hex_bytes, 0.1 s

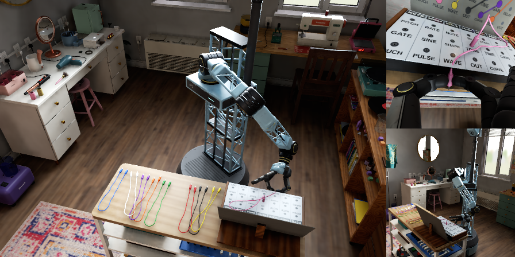R 457 1384 1115, -36 56 -75, -93 -23 28, 5, tips 0 -16 158, 30 125 157, 0 12 160, -30 125 157. Base. Camera 1410, 0 63 77, 100 0 0

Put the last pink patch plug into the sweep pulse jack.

80680B7F9800800800FFF80080E7FA8008008008007F07FB8007F180F800800800
